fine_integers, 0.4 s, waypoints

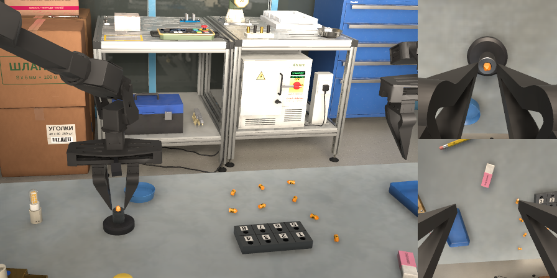R 290 -176 1001, -2 -4 -100, 2 100 -4, 66. L 424 273 849, 1 0 -100, -2 100 0, 20. Camera -271 219 1260, 91 -13 -39, -12 -99 4
29048,-17590,100140,-310,-31203,639,6600,42449,27341,84853,-297,31359,-56,2046

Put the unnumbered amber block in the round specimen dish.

29052,-17578,100144,-327,-31202,607,6600,42420,27380,84617,-292,31338,-73,1416
